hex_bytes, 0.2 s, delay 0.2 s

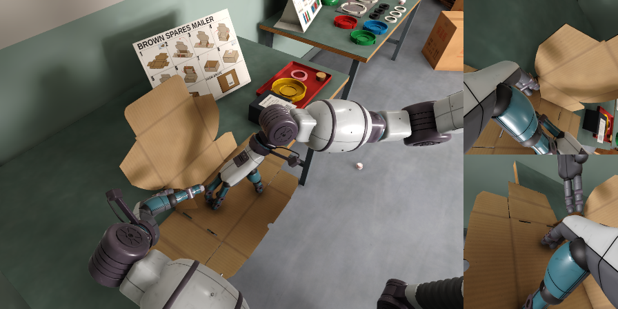R 12 740 517, -2 100 0, -93 -2 -37, 119, tips 21 -14 151, 30 130 154, 6 132 154. L -126 626 446, 69 21 70, 60 -70 -38, 119, tips 21 14 152, 30 -131 153, 5 -129 154. Base. Camera 1540, 0 74 68, 100 0 0

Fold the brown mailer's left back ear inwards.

80080080080080080000380080080080080080080080080083A7DB87483F7F57C60008008008008008008007FF7F27FF800800800
